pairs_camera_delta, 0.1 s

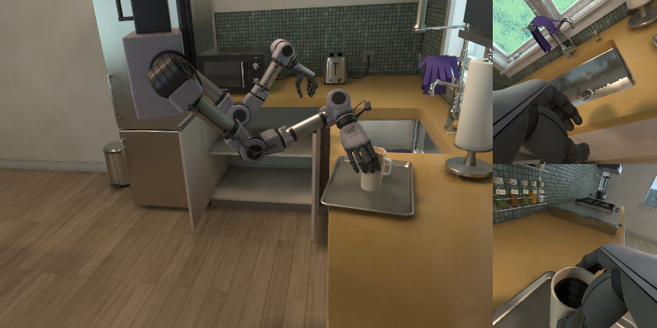R 385 -1 1159, 46 85 25, -10 33 -94, 56, tips 14 13 125, 24 84 125, 5 84 125, -13 75 121, -34 76 110. L 257 -300 1627, 6 91 41, -99 12 -12, 27, tips 15 -26 124, 22 -68 126, 5 -67 125, -13 -68 122, -33 -69 109. Base. Camera 1528, -6 -91 -41

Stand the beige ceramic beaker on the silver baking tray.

R: position x=+4 y=+1 z=+29 rotation rx=+0.3 ry=-0.4 rz=-0.5 grip=-15 thumb thumb_x=+4 thumb_y=+30 thumb_z=-6 index index_x=-2 index_y=-18 index_z=-2 middle middle_x=+0 middle_y=-11 middle_z=-2 ring ring_x=+0 ring_y=-3 ring_z=+0 little little_x=+0 little_y=+0 little_z=+0 | L: position x=+0 y=+0 z=+0 rotation rx=-0.1 ry=+0.0 rz=+0.0 grip=+1 thumb thumb_x=+0 thumb_y=+0 thumb_z=+0 index index_x=+0 index_y=+0 index_z=-1 middle middle_x=+0 middle_y=+0 middle_z=+0 ring ring_x=+0 ring_y=+0 ring_z=+0 little little_x=+0 little_y=+0 little_z=+0 | base forward=+0 left=+0 turn_left=+0.0
